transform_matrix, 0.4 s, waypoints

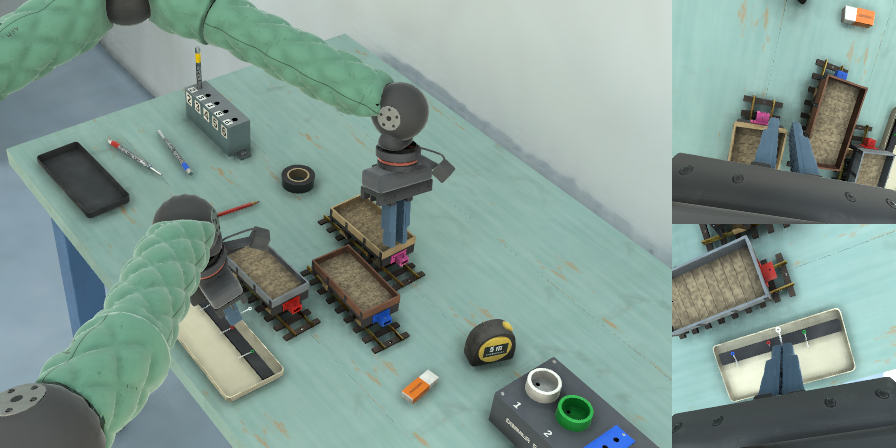R 670 223 72, 24 18 -95, 59 -81 0, 1. L 902 403 95, 6 -30 -95, -73 -66 16, 14. Camera 863 -788 1144, -4 75 -66, 99 9 5
right matrix: 0.768 0.593 0.243 0.670 0.564 -0.805 0.182 0.223 0.304 -0.003 -0.953 0.072; gripper: 0.001
left matrix: 0.680 -0.730 0.061 0.902 -0.685 -0.663 -0.300 0.403 0.260 0.162 -0.952 0.095; gripper: 0.014

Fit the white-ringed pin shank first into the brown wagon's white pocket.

right matrix: 0.606 0.626 0.490 0.725 0.484 -0.780 0.398 0.276 0.631 -0.005 -0.776 0.091; gripper: 0.000
left matrix: 0.736 -0.649 -0.193 0.836 -0.640 -0.573 -0.513 0.368 0.223 0.500 -0.837 0.128
